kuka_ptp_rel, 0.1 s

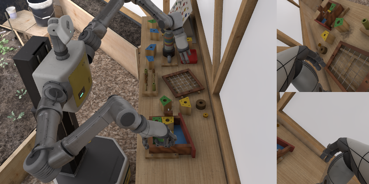R joints 65 85 -32 111 93 -80 24, 612 -383 343, 0 0 -100, 94 34 0, 66, tips 12 10 134, 25 92 135, 7 92 135, -11 43 71. L joints 114 91 -118 115 114 -37 -45, 609 392 176, 26 21 -94, -35 93 11, 63, tips 12 -11 134, 26 -91 136, 7 -90 135, -11 -43 71. Torso joints 647. Base. Camera 779 -1051 1268, -23 69 -69, 97 25 -7

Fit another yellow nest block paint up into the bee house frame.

R: PTP_REL {A1 0.08, A2 -0.03, A3 -0.01, A4 -0.06, A5 0.02, A6 -0.07, A7 -0.02}
R: GRIP(65.8)
L: PTP_REL {A1 -0.67, A2 1.50, A3 0.45, A4 -3.05, A5 3.24, A6 -2.02, A7 -6.31}
L: GRIP(63.3)
